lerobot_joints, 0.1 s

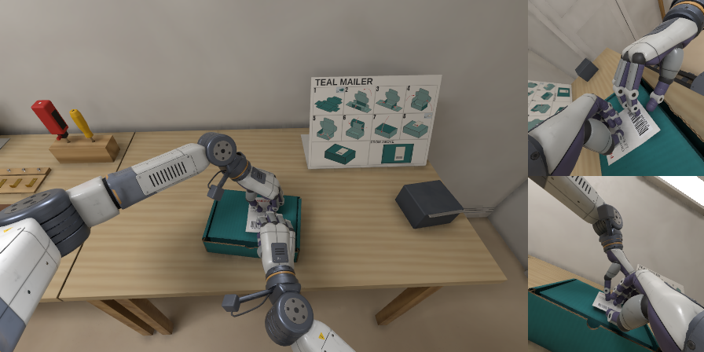R joints -7 13 -48 114 -69 -45 83, 455 8 100, 72 23 -66, 69 -8 72, 18, tips 16 30 124, 21 63 125, 4 63 125, -13 64 121, -28 66 109. L joints 60 25 -74 82 91 -62 -50, 523 2 87, 1 -1 -100, 11 99 0, 9, tips 15 -37 122, 21 -59 123, 4 -62 123, -12 -67 121, -28 -69 109. Torso joints 700. Base. Head 0 48. Camera 127 0 660, 67 0 -74, 0 -100 0
{"right_j1.pos": -7.0, "right_j2.pos": 13.1, "right_j3.pos": -48.4, "right_j4.pos": 114.0, "right_j5.pos": -68.8, "right_j6.pos": -44.8, "right_j7.pos": 82.9, "right_grip.pos": 19, "right_thumb_x.pos": 15.5, "right_thumb_y.pos": 30.3, "right_thumb_z.pos": 124.1, "right_index_x.pos": 20.6, "right_index_y.pos": 63.2, "right_index_z.pos": 125.2, "right_middle_x.pos": 4.3, "right_middle_y.pos": 62.9, "right_middle_z.pos": 125.0, "right_ring_x.pos": -13.0, "right_ring_y.pos": 63.7, "right_ring_z.pos": 121.3, "right_little_x.pos": -28.1, "right_little_y.pos": 65.7, "right_little_z.pos": 109.2, "left_j1.pos": 60.0, "left_j2.pos": 25.1, "left_j3.pos": -73.9, "left_j4.pos": 82.3, "left_j5.pos": 90.6, "left_j6.pos": -62.2, "left_j7.pos": -50.2, "left_grip.pos": 9, "left_thumb_x.pos": 14.8, "left_thumb_y.pos": -36.8, "left_thumb_z.pos": 121.6, "left_index_x.pos": 21.1, "left_index_y.pos": -59.3, "left_index_z.pos": 123.3, "left_middle_x.pos": 4.4, "left_middle_y.pos": -62.2, "left_middle_z.pos": 123.2, "left_ring_x.pos": -12.3, "left_ring_y.pos": -67.0, "left_ring_z.pos": 121.4, "left_little_x.pos": -27.5, "left_little_y.pos": -69.1, "left_little_z.pos": 109.4, "t1.pos": 700.3, "forward.pos": 0.0, "left.pos": 0.0, "turn_left.pos": 0.0, "pan.pos": 0.1, "tilt.pos": 48.0}

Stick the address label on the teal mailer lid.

{"right_j1.pos": -8.7, "right_j2.pos": 13.7, "right_j3.pos": -49.0, "right_j4.pos": 115.8, "right_j5.pos": -69.5, "right_j6.pos": -45.7, "right_j7.pos": 82.7, "right_grip.pos": 19, "right_thumb_x.pos": 15.4, "right_thumb_y.pos": 30.4, "right_thumb_z.pos": 124.1, "right_index_x.pos": 20.6, "right_index_y.pos": 62.5, "right_index_z.pos": 125.3, "right_middle_x.pos": 4.6, "right_middle_y.pos": 63.1, "right_middle_z.pos": 125.0, "right_ring_x.pos": -13.0, "right_ring_y.pos": 63.8, "right_ring_z.pos": 121.3, "right_little_x.pos": -28.0, "right_little_y.pos": 65.8, "right_little_z.pos": 109.2, "left_j1.pos": 59.6, "left_j2.pos": 24.3, "left_j3.pos": -74.1, "left_j4.pos": 80.2, "left_j5.pos": 90.9, "left_j6.pos": -62.2, "left_j7.pos": -51.6, "left_grip.pos": 18, "left_thumb_x.pos": 15.3, "left_thumb_y.pos": -31.3, "left_thumb_z.pos": 123.6, "left_index_x.pos": 21.1, "left_index_y.pos": -63.8, "left_index_z.pos": 125.2, "left_middle_x.pos": 4.4, "left_middle_y.pos": -64.8, "left_middle_z.pos": 124.6, "left_ring_x.pos": -12.4, "left_ring_y.pos": -66.9, "left_ring_z.pos": 121.4, "left_little_x.pos": -27.6, "left_little_y.pos": -68.9, "left_little_z.pos": 109.4, "t1.pos": 700.1, "forward.pos": 0.0, "left.pos": -0.1, "turn_left.pos": 0.0, "pan.pos": 0.2, "tilt.pos": 48.0}
